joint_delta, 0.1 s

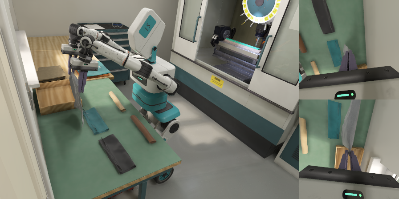R joints 129 11 -105 51 -64 100 -48, 569 -113 298, 21 -1 -98, 98 -6 21, 10. L joints 125 11 -99 46 111 -102 -58, 584 125 298, 21 -1 -98, 98 -6 21, 3. Torso joints 229. Base. Camera 843 1100 837, -51 -69 -51, -83 55 8

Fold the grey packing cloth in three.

R528509510518512523514496 L536509488523530484515497 T499 B500500500
